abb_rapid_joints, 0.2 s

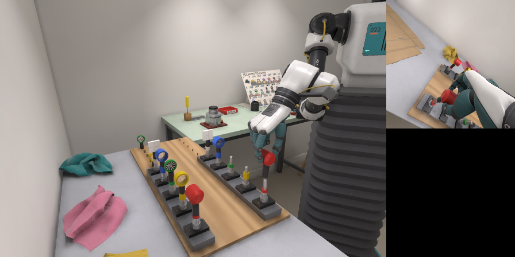R joints 29 3 91 -20 -89 34, 554 -314 186, 0 0 -100, 77 -64 0, 20, tips 16 21 124, 15 69 125, 7 45 63, -10 43 56, -22 42 51. Torso joints 442. Base. Camera 1112 -273 459, -86 -39 -34, -40 92 -4
MoveAbsJ [28.8,2.8,90.7,-20.2,-89.3,34.0], vmax, fine, tool0;
g_MoveTo 20.5;
Set_thumb [15.6,21.4,124.3];
Set_index [15.2,68.7,125.2];
Set_middle [6.8,45.1,63.0];
Set_ring [-10.3,43.0,55.7];
Set_little [-21.8,41.9,50.5];
Set_torso [441.7];
Set_base [0.0,0.0,0.0];

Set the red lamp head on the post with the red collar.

MoveAbsJ [28.8,2.5,90.4,-20.4,-89.1,34.1], vmax, fine, tool0;
g_MoveTo 5.2;
Set_thumb [16.9,37.2,121.2];
Set_index [16.9,54.5,122.3];
Set_middle [6.8,45.2,63.0];
Set_ring [-10.6,43.4,55.6];
Set_little [-21.0,41.0,51.3];
Set_base [0.0,0.1,0.0];
